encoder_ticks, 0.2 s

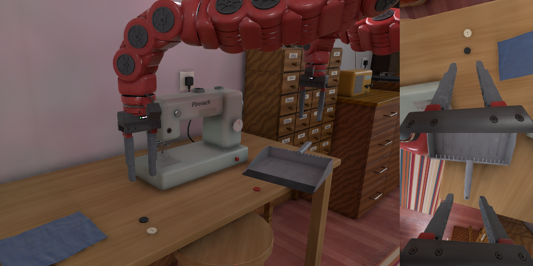R joints 28 6 -30 21 -58 -35 49, 543 -168 156, 0 0 -100, 95 30 0, 49. L joints -3 13 27 10 39 -31 -35, 509 469 118, 0 0 -100, 0 100 0, 37. Torso joints 675. Camera -76 739 391, 78 -56 -28, -58 -81 1
2371,2120,1706,2288,1384,1646,2610,49,2015,2192,2350,2163,2492,1698,1653,37,675

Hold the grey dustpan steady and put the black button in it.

2369,2119,1709,2288,1391,1647,2611,49,2019,2193,2346,2161,2484,1700,1649,37,649
